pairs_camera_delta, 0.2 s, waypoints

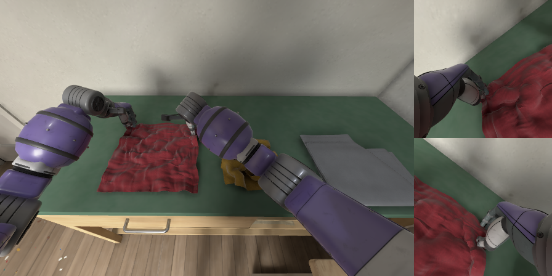R -54 -34 640, 0 65 76, 1 -76 65, 27, tips 16 31 122, 21 74 125, 4 72 124, -13 70 122. L -305 -49 625, 0 66 75, -1 75 -66, 0, tips 15 -53 119, 24 -53 124, 5 -58 125, -13 -53 122. Base. Head 0 49. Camera 605, 0 -66 -75

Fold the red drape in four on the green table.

R: position x=+1 y=+6 z=+3 rotation rx=-1.4 ry=+0.2 rz=-0.1 grip=+6 thumb thumb_x=-1 thumb_y=-9 thumb_z=+2 index index_x=+0 index_y=-1 index_z=+0 middle middle_x=+0 middle_y=+2 middle_z=+1 ring ring_x=+0 ring_y=+4 ring_z=+0 | L: position x=+0 y=+0 z=+1 rotation rx=+0.3 ry=+0.5 rz=+0.6 thumb thumb_x=+4 thumb_y=-14 thumb_z=-8 index index_x=-4 index_y=+13 index_z=-5 middle middle_x=+0 middle_y=+9 middle_z=-4 ring ring_x=+0 ring_y=-1 ring_z=+0 | base forward=+0 left=+0 turn_left=+0.1
